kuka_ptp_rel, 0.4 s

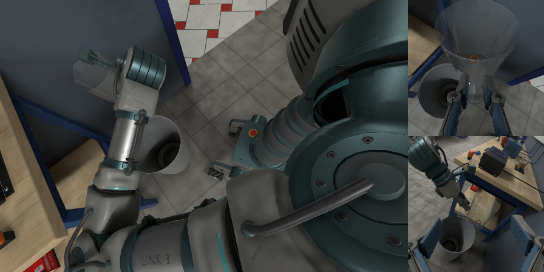R joints 42 41 -23 122 93 -63 132, 466 -75 622, 24 91 -35, 91 -9 40, 96. L joints 57 41 -71 127 18 -85 -98, 513 114 444, 73 -8 -67, 3 -99 15, 20. Torso joints 301. Base. Camera 142 265 842, 21 -23 -95, -91 -41 -10

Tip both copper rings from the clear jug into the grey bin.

R: PTP_REL {A1 0.04, A2 -0.03, A3 -0.05, A4 0.00, A5 -0.06, A6 -0.01, A7 0.05}
L: PTP_REL {A1 -8.46, A2 -5.13, A3 -2.68, A4 -4.09, A5 -9.31, A6 3.05, A7 10.72}
L: GRIP(0.7)
